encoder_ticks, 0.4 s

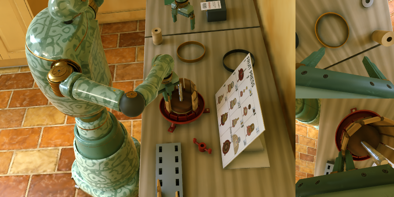R joints 96 30 -103 107 -120 93 -73, 429 -106 157, 0 0 -100, 84 54 0, 7. L joints 108 60 -121 86 -106 83 -130, 495 421 152, 0 0 -100, -79 62 0, 110. Torso joints 371. Base. Camera 603 -1290 1489, -15 66 -74, 99 7 -13
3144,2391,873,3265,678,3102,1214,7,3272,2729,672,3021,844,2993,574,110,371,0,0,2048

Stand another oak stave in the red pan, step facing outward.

3131,2390,868,3261,669,3088,1220,0,3271,2729,672,3021,844,2992,574,110,371,0,0,2048
